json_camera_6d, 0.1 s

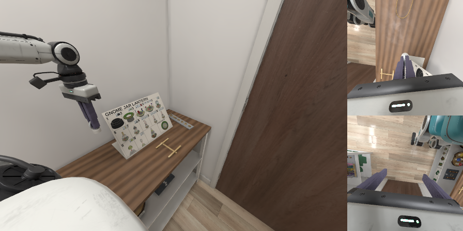R 378 240 17, 0 85 53, -77 -34 55, 128. L -325 38 477, 0 85 53, -93 -20 32, 5. Base. Head 40 32. Camera 588, 0 -85 -53
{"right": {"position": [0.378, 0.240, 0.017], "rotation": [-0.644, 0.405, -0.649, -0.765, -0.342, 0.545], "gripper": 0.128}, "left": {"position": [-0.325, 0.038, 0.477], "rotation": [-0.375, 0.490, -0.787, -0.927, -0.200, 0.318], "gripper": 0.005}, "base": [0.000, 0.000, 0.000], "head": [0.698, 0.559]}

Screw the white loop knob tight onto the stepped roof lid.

{"right": {"position": [0.378, 0.240, 0.017], "rotation": [-0.644, 0.405, -0.649, -0.765, -0.342, 0.545], "gripper": 0.128}, "left": {"position": [-0.325, 0.038, 0.477], "rotation": [-0.376, 0.490, -0.787, -0.927, -0.200, 0.318], "gripper": 0.000}, "base": [-0.065, 0.001, -0.004], "head": [0.697, 0.559]}
